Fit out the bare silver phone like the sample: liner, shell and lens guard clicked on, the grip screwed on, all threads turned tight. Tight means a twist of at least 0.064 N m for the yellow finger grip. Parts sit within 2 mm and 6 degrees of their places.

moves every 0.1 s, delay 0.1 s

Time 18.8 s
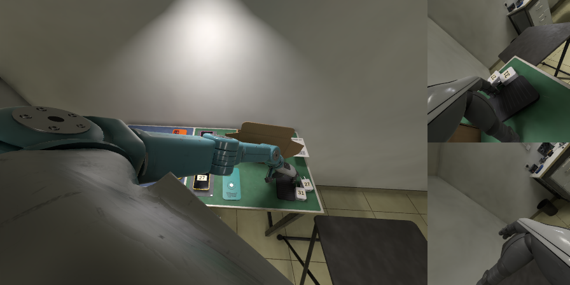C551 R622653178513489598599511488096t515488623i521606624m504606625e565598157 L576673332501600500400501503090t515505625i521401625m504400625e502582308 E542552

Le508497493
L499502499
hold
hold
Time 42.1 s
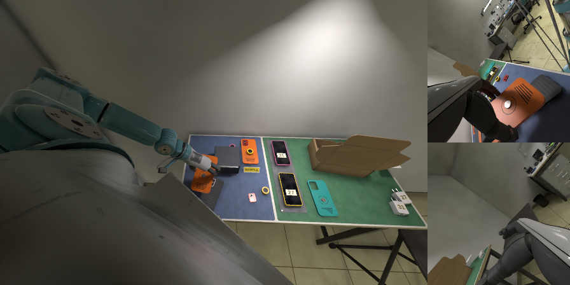C551 R622653178513489599599511488096t515488623i521606624m504606625e565598157 L492653328511599511405507530076t516499624i521409625m504408625e413557332 E542552

L510527483491506503500
L507527488492505502500
L505527489493504501500
L503528492495502500500t499485500
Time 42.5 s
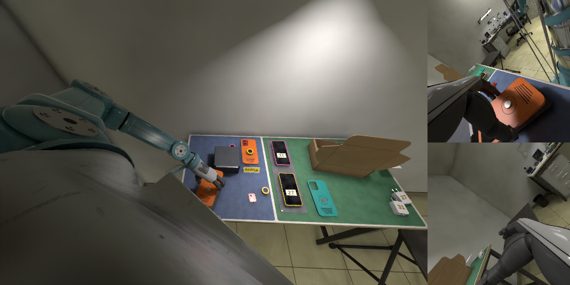C551 R622653178513489598599511488096t515488623i521606624m504606625e566598158 L495666321508600497407508536076t516499624i521409625m504408625e421567332 E542552

L502526496497501500500
L501519499
L500511500
L500506500
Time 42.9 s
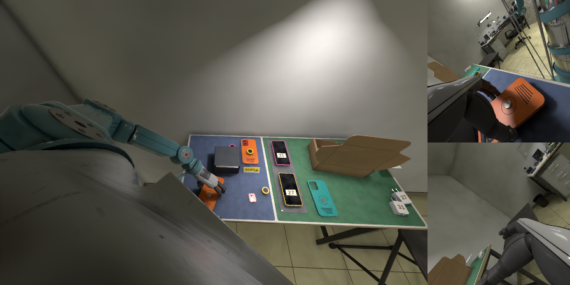C551 R622653178513489599599511488096t515488623i521606624m504606625e565598158 L495673320508600495407509536076t515499624i521409626m504408625e423575328 E542552

L500503498
L502501496
L502501494501500502500
L503503496504500504500
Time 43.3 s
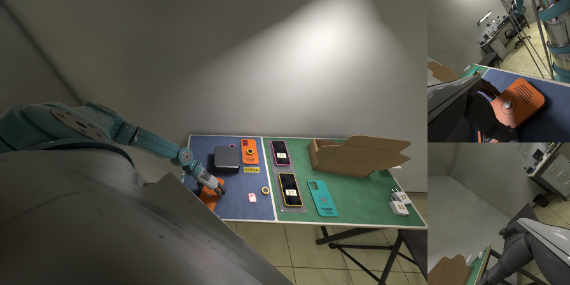C551 R622653178513489598599511488096t515488623i521606624m504606625e565598158 L496674318507600496407508537076t515499624i521409626m504408625e424575329 E542552

L502504498505500504500e517489516
L501503500
L500502500501500501500
L500502499501500501500
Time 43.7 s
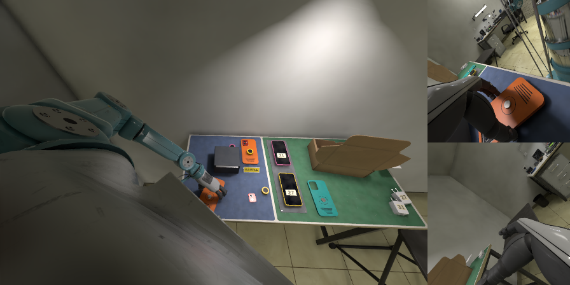C551 R622653178513489598599511488096t515488623i521606624m504606625e566598158 L496675318503600501407503537076t515499624i521409626m504408625e428572333 E542552

hold
L500501500
Lt502484500
L500500500
hold
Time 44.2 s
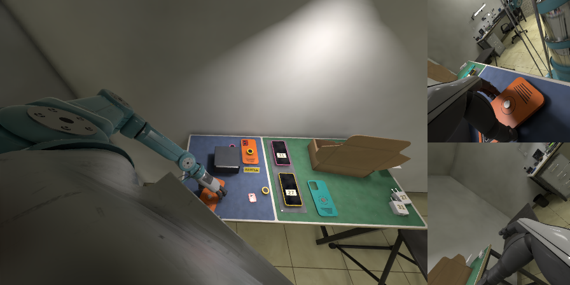C551 R622653178513489598599511488096t515488623i521606624m504606625e566598158 L496675318503600501407502537076t515499624i521409626m504408625e430571334 E542552

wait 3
Lt500492500i500505500m500503500
Lt500501500i500501500m500501500
Li500499500m500499500
Lt500501500i500498500m500498500
Lt500501500i500497500m500497500
Lt500502500i500497500m500497500
Lt500506500i500494500m500494500
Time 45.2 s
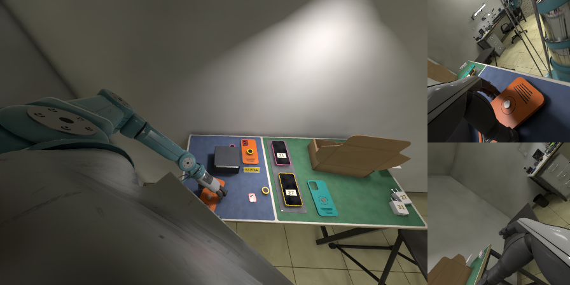C551 R622653178513489598599511488096t515488623i521606624m504606625e566598158 L496675318502600501407502537082t515502624i521405625m504405625e430571334 E542552

Lt500505500
Lt500503500
hold
L499496501
L497489501500500501500
